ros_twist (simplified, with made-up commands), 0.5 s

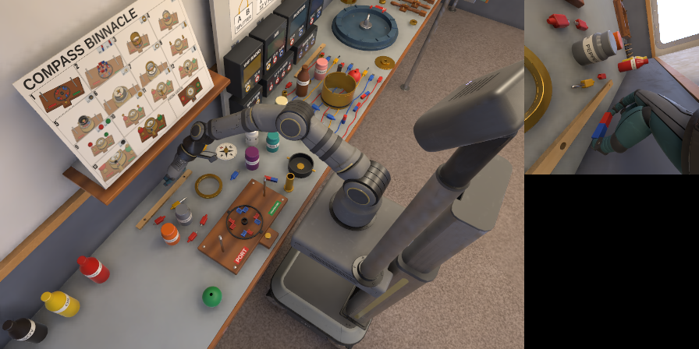R 629 220 56, 46 9 -88, -5 100 8, 30, tips 13 8 105, 14 65 105, 5 37 56. Base. Camera 41 577 1069, 28 -45 -85, -84 -55 1

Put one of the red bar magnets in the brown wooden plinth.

twist: {linear: {x: -0.212, y: 0.112, z: 0.102}, angular: {x: -0.16, y: 0.29, z: -0.25}}
gripper: {position: 0.016}
thumb: {thumb_x: 0.000, thumb_y: 0.000, thumb_z: 0.000}
index: {index_x: 0.000, index_y: 0.000, index_z: 0.000}
middle: {middle_x: 0.000, middle_y: 0.002, middle_z: -0.006}
cmd_vel: {linear: {x: 0.000, y: 0.000}, angular: {z: 0.000}}
